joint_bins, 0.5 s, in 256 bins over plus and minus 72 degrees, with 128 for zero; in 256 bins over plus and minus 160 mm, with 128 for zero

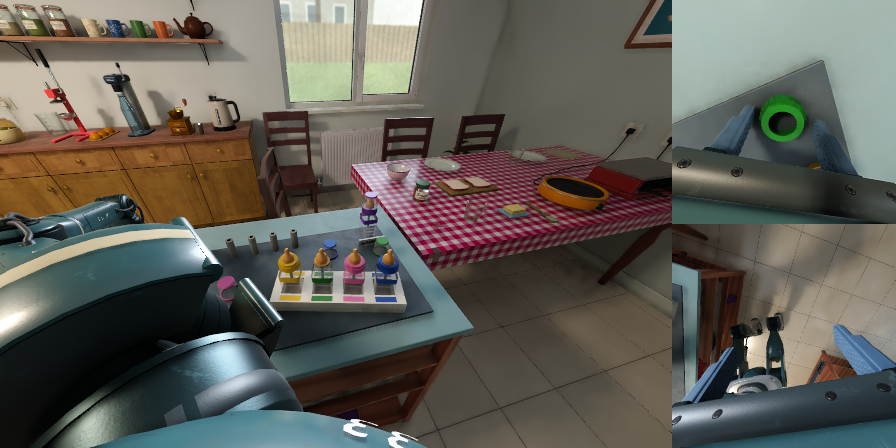R joints -17 141 42 87 -41 103 -149, 393 -276 476, 0 0 -100, 0 -100 0, 110. L joints 108 116 -122 46 -83 74 -135, 28 788 27, 1 -1 -100, 91 41 0, 67. Torso joints 391. Base. Head 46 36. Camera 90 63 535, 56 58 -59, 72 -69 0

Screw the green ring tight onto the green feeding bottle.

128 128 128 128 128 128 128 255 130 128 125 127 129 127 128 108 128 128 128 128 128 128
